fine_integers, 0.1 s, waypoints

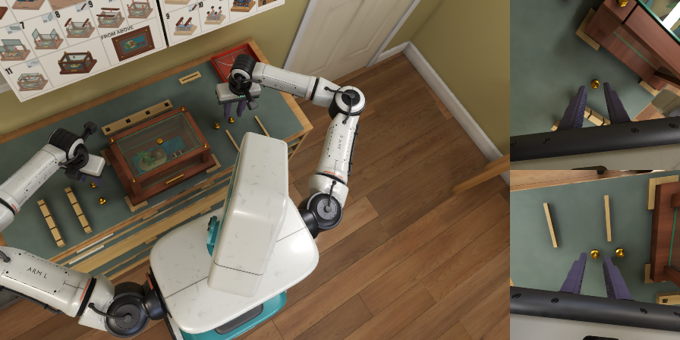R 497 -260 74, 0 0 -100, 18 98 0, 33. L 459 233 74, 0 0 -100, -65 -76 0, 34. Base. Camera -20 146 1237, 24 -30 -92, -45 -87 17
49670,-26017,7449,-2901,-31254,-36,3310,45894,23321,7426,29466,-10878,-34,3392,0,0,0

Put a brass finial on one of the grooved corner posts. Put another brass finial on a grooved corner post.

49641,-26018,7502,-2902,-31252,-34,3310,45931,23360,7566,29443,-10883,-32,3392,0,-1,6
